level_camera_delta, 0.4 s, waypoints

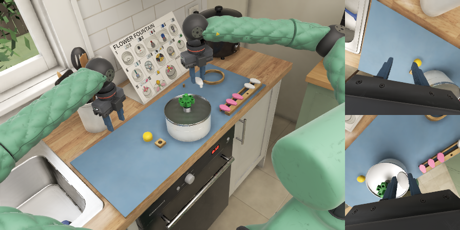R 39 609 883, 0 100 0, 91 0 40, 29. L -263 640 696, 0 100 -1, 51 0 86, 50. Camera 799, -6 67 74, 100 10 0

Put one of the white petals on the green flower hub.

R438500467500514501471 L500500500500500500500
